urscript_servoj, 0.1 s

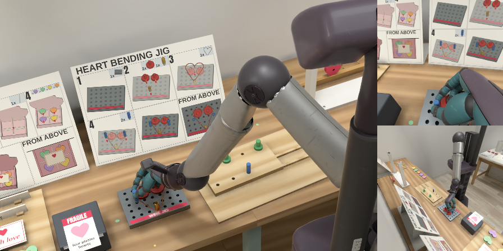R joints -47 53 7 99 26 -28 33, 442 499 67, -1 64 -77, 100 1 0, 2, tips 15 34 125, 16 59 125, 6 44 72, -10 40 65, -22 40 58. Torso joints 663. Camera -531 434 1197, 72 -7 -69, -17 -98 -8
servoj([-0.8198, 0.9337, 0.1256, 1.7306, 0.4510, -0.4808, 0.5723])
rq_move(250)
set_thumb([0.015, 0.034, 0.125])
set_index([0.016, 0.059, 0.125])
set_middle([0.006, 0.044, 0.072])
set_ring([-0.010, 0.040, 0.065])
set_little([-0.022, 0.040, 0.058])
set_torso([0.663])

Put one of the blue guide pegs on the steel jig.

servoj([-0.8182, 0.9504, 0.1274, 1.7246, 0.4407, -0.4912, 0.5800])
rq_move(255)
set_thumb([0.015, 0.035, 0.124])
set_index([0.016, 0.057, 0.125])
set_middle([0.006, 0.043, 0.073])
set_little([-0.021, 0.040, 0.058])
